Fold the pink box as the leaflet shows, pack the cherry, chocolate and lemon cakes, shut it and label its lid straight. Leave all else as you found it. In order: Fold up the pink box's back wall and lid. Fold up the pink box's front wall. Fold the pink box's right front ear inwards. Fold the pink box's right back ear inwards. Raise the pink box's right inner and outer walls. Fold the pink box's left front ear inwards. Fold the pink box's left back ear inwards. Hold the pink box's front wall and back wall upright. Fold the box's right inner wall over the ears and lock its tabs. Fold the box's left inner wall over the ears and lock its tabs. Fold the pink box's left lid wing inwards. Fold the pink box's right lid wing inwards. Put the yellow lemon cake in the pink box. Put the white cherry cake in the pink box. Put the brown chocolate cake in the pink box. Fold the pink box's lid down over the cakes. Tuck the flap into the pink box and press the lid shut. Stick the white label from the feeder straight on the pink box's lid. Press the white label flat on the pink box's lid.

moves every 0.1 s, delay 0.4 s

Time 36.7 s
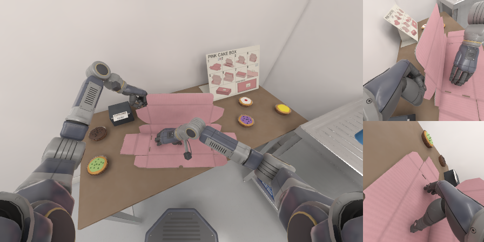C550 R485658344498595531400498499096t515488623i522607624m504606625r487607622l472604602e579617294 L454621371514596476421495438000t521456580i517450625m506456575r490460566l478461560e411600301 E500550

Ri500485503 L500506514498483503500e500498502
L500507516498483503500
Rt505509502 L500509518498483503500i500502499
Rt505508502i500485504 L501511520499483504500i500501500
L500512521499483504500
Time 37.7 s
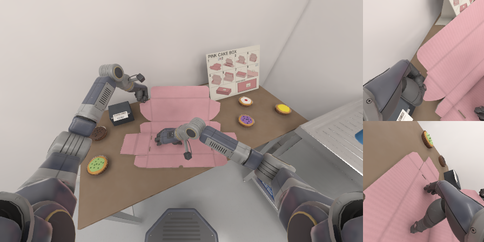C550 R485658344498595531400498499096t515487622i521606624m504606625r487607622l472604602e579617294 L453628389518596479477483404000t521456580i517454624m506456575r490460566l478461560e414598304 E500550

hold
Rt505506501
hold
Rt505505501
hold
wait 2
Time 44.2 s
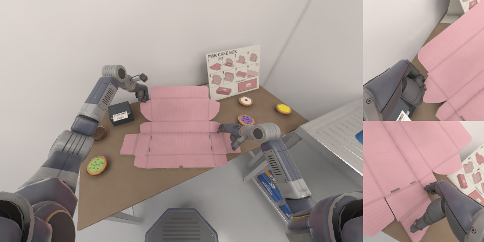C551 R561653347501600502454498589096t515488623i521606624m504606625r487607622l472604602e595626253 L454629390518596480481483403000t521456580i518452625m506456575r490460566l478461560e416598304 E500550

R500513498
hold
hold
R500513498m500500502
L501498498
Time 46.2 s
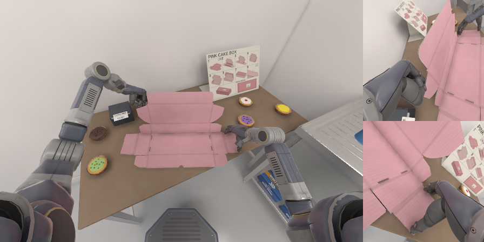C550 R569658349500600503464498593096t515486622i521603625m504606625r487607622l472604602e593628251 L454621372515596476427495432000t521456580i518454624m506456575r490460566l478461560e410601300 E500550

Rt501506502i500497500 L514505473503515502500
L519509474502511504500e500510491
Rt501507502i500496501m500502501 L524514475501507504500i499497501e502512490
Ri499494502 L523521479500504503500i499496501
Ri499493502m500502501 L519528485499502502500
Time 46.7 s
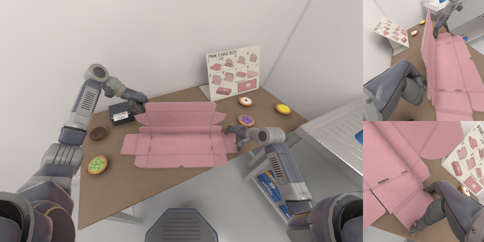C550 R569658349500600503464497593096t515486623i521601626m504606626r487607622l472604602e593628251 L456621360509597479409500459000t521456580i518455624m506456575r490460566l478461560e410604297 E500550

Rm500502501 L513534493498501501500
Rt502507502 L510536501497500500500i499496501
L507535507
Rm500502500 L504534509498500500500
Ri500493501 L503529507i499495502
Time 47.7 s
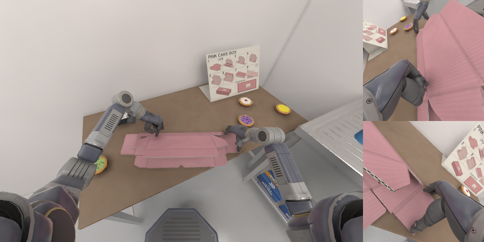C550 R569659349499600502464498593096t515487623i521601626m504607625r487607622l472604602e593628251 L470647351502597476404495471000t521456580i518456623m506456575r490460566l478461560e417616291 E500550

Ri500491502 L488506511
Rt502507501 L479499523i497488504e493485512
Rt502506501i500493501m499500501 L471494524502499500500i498490503
Rt502506501 L464492520504498500500i498494501
Rt502505501i499494501m499501500 L461495514506497501500i499498500
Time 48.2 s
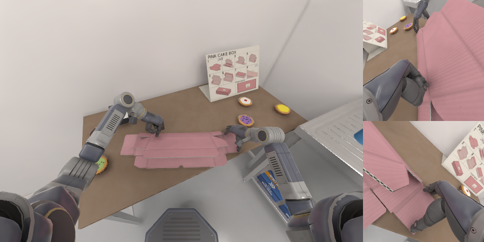C550 R569659349499600502464498593096t515488623i521600626m504607625r487607622l472604602e593628252 L470648352501597476404495472000t521457580i518459622m506456575r490460566l478461560e417616291 E500550

L460497510508495502500i499501500
L462498506508490502500
L466498501508486502500i499499500
L470498491507485502500i500504499
Ri500493501 L474498479506484501500i501505499e491520459
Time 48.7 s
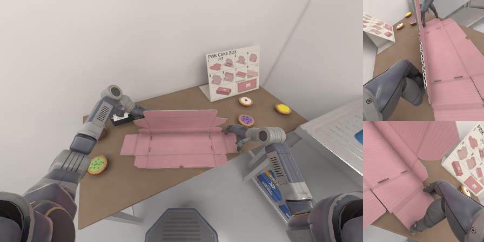C550 R569658349499600502464498593096t515488623i521600626m504607626r487607622l472604602e593628251 L453646362501598481405495469000t521456580i516444627m506456575r490460566l478461560e412610294 E500550

Ri500492502 L478498465506484501500i501506498
L483498459505486501500i501505499
Ri499491502 L492499473502492501500
Li500502500
Rm500499500 L502501501499500500500i500501500
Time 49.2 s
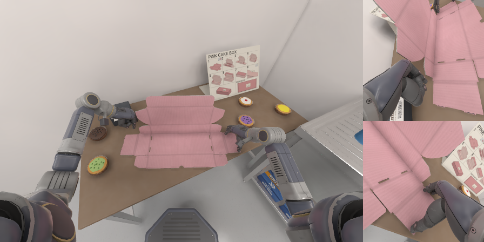C550 R569658349499600502464498593096t515488622i521600626m504607625r487607622l472604602e594628251 L434645359501600495416498445000t521456580i516447626m506456575r490460566l478461560e406617278 E500550

L501501501
hold
Ri500492502
hold
hold
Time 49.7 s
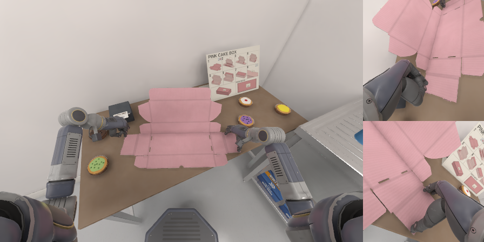C550 R569658349499600502464498593096t515488622i521600626m504607625r487607622l472604602e594628251 L429645348500600501425500434000t521456580i517453624m506456575r490460566l478461560e409625264 E500550

hold
Ri500493501
Ri500494501m500499501
Ri500495501
hold
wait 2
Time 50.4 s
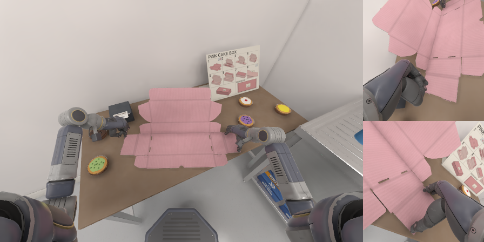C550 R569658349499600502464498593096t515488622i521600626m504607625r487607622l472604602e594628251 L429645348500600500425500434000t521456580i517453624m506456575r490460566l478461560e409625264 E500550

Rm499499501
hold
hold
Rm499498501
hold
hold
Rt503504500
Ri500495501
hold
Rm500498500
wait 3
Ri500494501
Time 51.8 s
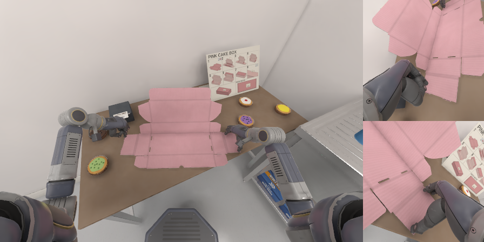C550 R569658349499600502464498593096t515487622i521600626m504607625r487607622l472604602e594628251 L429645348500600500425500434000t521456580i517453624m506456575r490460566l478461560e409625264 E500550

hold
hold
Ri499493502m499497501
Ri499492502
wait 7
Ri500493501
Rt502504501
hold
Rm500498501
Ri500491502
hold
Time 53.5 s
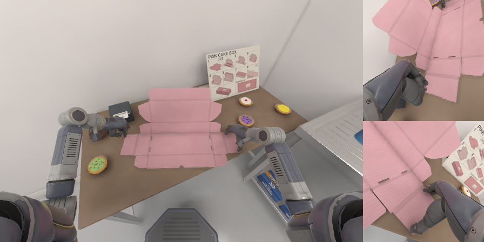C550 R569658349499600502464498593096t515487622i521600626m504606625r487607622l472604602e594628251 L429645348500600500425500434000t521456580i517453624m506456575r490460566l478461560e409625264 E500550

hold
Ri500492502m500498501
Rt503505501
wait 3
Ri500493501
hold
hold
Lt500500501i500498501
Lt499501513i498486503
Lt497514535i497466504
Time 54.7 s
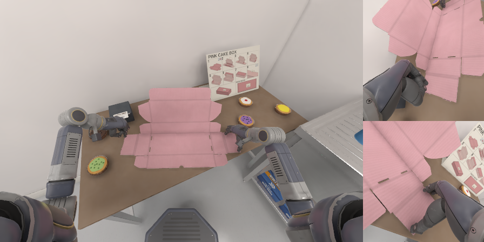C550 R569658349499600502464498593096t515487622i521600626m504606625r487607622l472604602e594628251 L429645348500600500425500434000t521456580i517453624m506456575r490460566l478461560e409625264 E500550

Ri500492502 Lt495541542i498451501l501500500
Lt495553529i499453497
Lt497540511
Lt499521499
Ri499492501m499498500 Lt500508498
hold
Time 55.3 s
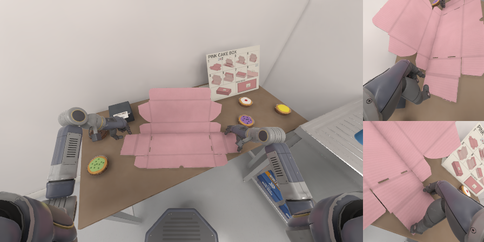C550 R569658349499600502464498593096t515487622i521600626m504606625r487607622l472604602e594628251 L429645348500600500425500434028t517479621i515415628m506456575r490460566l478461560e409625264 E500550

hold
hold
Ri500491502m500499501
hold
L501500501
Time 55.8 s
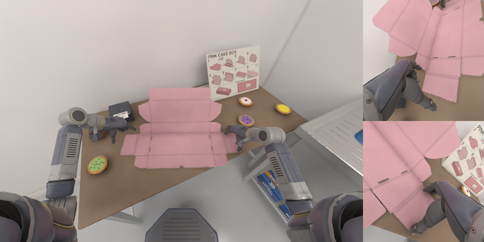C550 R569658349499600502464498593096t515487622i521600625m504606625r487607622l472604602e594628251 L429645348500600500425500434071t515512623i515395624m506456575r490460566l478462560e409625264 E500550

Ri500492502 Le508505503
Rt503504501 Le517509506
Le520509507
Le519508507
Le518507507
Le518506508
Le518505508
R500510498 L504501497500498500500t500496501i500511502e519506502
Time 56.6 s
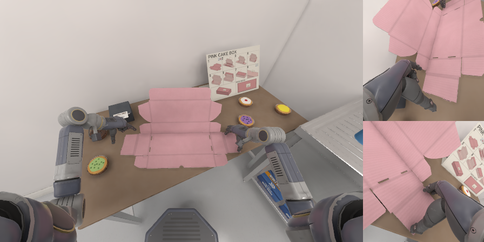C550 R569658349499600502464498593096t515487622i521599626m504606625r487607622l472604602e594628251 L429645348500600500425501434072t515512623i515395624m506456575r490460566l478462560e415628266 E500550

R499498498i499493501 L517503483501492500500t500489502i500518498e527514482
R498484497498498499500 L528505468502486500500t500487501i500516496
R493473493500492499500t499500501i500496501m500499500 L533504461503484500500t500488499i500513488
R487471489502487499500t498498501i501508499m500501500 L533503459504484500500t500490494i501511485
R482480488503484499500t497498500i501512497m500501499e510493502 L534505462503484499500t500490488i501509488
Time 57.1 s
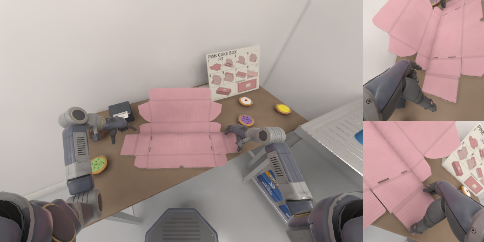C550 R569658349499600502464498593096t516488622i521600626m504606625r487607622l472604602e594628251 L430645347501600500425501433070t515511623i515397624m506456575r490460566l478462560e425632269 E500550

R481489488504483499500t498498500e507495499 L536507466502484499500t501489484i501503494
R481494489504482499500i500506498 L540510472502485498500t501490488i500498500
R480495489504482499500 L543512478502486498500t500493498i501507498m500500498r500500499l501499499
R478496489503482499500 L544512482501487498500t500498497i500502499m500501500r501500500l501499500
R476497491503482499500 L542513485501489498500t500497498i501505498m500500499r500500499l500500499e505480457
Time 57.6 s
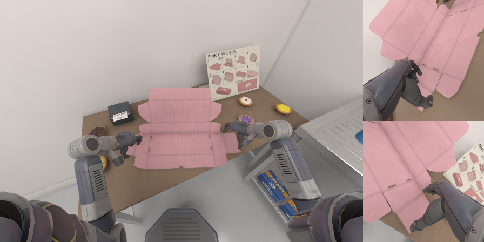C550 R564647345500600503448497585096t516489623i521600626m504606626r487607622l472604602e598624253 L447648327500600506448505415037t515492619i516423609m506456575r490460566l478462560e450639243 E500550

R473499494502482499500 L531518492502492498500t500490495i501506498m500500497r500500497l500500498e493487470
R470501498500482499500 L519521498501495499500t500501499i500499500m499500500r500500501l500500501
R464504504499482499500 L508514501t500503500i499496502m500500501
R459506508498482499500 Li499494502r500500502
R456508510497482499500
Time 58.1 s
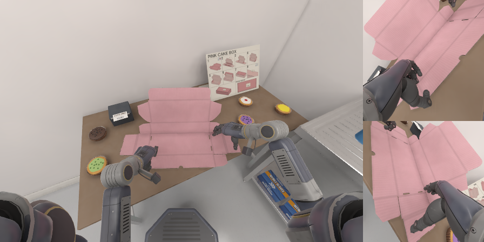C550 R552645340500599511422494562096t515487623i521606624m504606625r487607622l472604602e599623253 L470654316502600509472509404025t516482608i517426607m506457574r490460566l479461559e466629214 E500550

R455508512496482499500e490485549 L499500499
R454508512496483499500e484483549
R455508512497483499500e477485546
R458511511497484499500e473488540
R465513509498486500500e473491531
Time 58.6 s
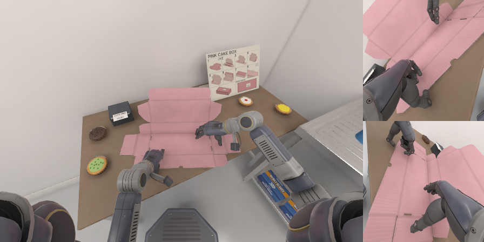C551 R532647342499600507405497531096t515488623i521606624m504606625r487607622l472604602e599618272 L475660316502599510477510403027t516482607i516424608m506456574r490460566l479461560e465627210 E500550

R478516505499492500500
R491518501500497500500
R498518499
R500515498
R502514498
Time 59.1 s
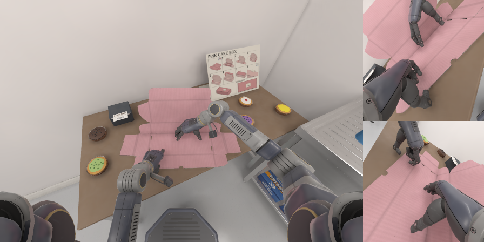C551 R509653348500600500400500500096t515488623i521606624m504606625r487607622l472604602e587610296 L476660316502599510477510403027t516482607i516424608m506456574r490460566l479461560e466627210 E500550

Rm500501502
R501513499
Rm500501503
Rm499502503
Rt500502501
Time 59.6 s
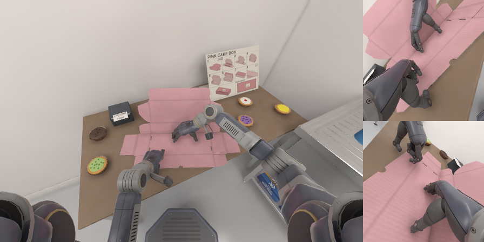C550 R506659350497600501400497497096t514487623i521606624m504606624r487607622l472604602e584612297 L475660316502599510477510403027t516482607i516424608m506456574r490460566l479461560e465627211 E500550

hold
L499499501
Rm499503502
hold
hold
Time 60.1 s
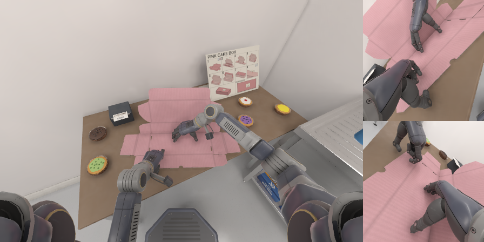C550 R506658350497600501400497497096t515487623i521606624m505606625r487607622l472604602e584613296 L475660316502599510477510403027t516482607i516424608m506456574r490460566l479461560e465628211 E500550

Rm498503501 L499501501
L498505502
L498509502
Rt501501500 L499508502
Rm498504501
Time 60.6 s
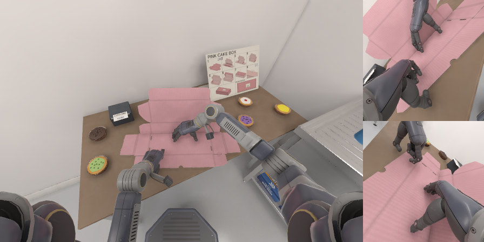C550 R506658350496600501400496497096t515488623i521606624m505606626r487607622l472604602e584613296 L475660316502599510477510403027t516482607i516424608m506456574r490460566l479461560e465628211 E500550

L499502502
L499501503
Rm498504500 L499501505
L498501507
L498501507
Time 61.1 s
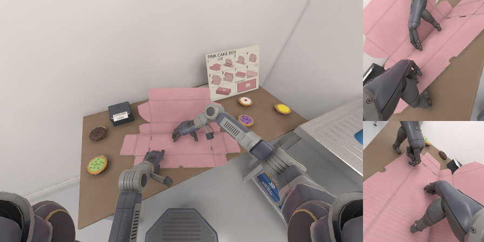C550 R506658350496600501400496497096t515488623i521606624m504606626r487607622l472604602e584613296 L475663317502599510477510403027t516482607i516424608m506456574r490460566l479461560e465628211 E500550

Rt501502500 L499501507
hold
Rt502503501m498504501 L499501505t498497499
Rt502504501 L499499505501500499500
Rt503505501m499504501 L499497505t498496498
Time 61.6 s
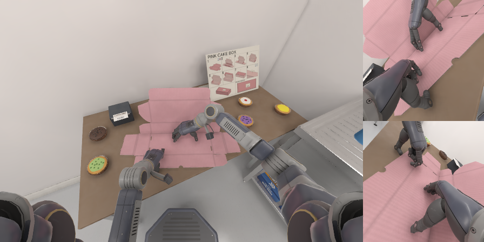C550 R506658350497600501400497497096t515488623i521606624m504606625r487607622l472604602e584613297 L475662319502600510477510403029t517484607i516424608m506456574r490460566l479461560e464629214 E500550

L499496505
Rt503504501 L500495505t498495498
L500495505t498495497
Rm500502501 L500494505
Rm501502501 L500493505501500500500t499494497
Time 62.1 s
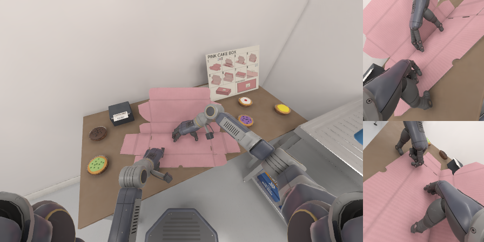C550 R506658350497600501400497497096t514488622i521606624m503607625r487607622l472604602e584612297 L475662320502599510477510403029t517485608i516424608m506456574r490460566l479461560e464630215 E500550

L500492506
Rm502501501 L500491506501500500500t500498499
Rm502501501 L499491505t501503501
Rm502501501 L499489506
Rm503500501 L499488507501500499500t501503501
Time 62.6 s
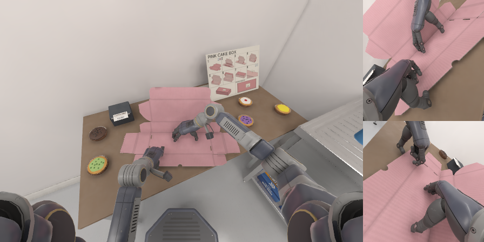C550 R506658351497600502400497498096t515489622i521606624m502608625r487607622l472604602e584612297 L475659321503599511477511403026t515481606i516424608m506456574r490460566l479461560e463630216 E500550

L499493505
hold
hold
Rm503499502
hold
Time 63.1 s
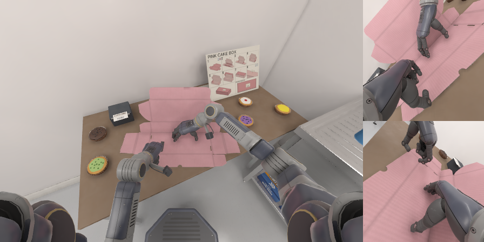C550 R506658350497600502400497498096t515489623i521606624m503608625r487607622l472604602e584612296 L475654324503599512477513404027t516482606i516424608m506456574r490460566l479461560e460633221 E500550

hold
hold
Rm503498502
hold
hold
hold
Rt501503501m503497502
hold
hold
Rm503497502
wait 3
Rt500504500
hold
Rm503496501
Rt500504501m503496502
Rm503495502
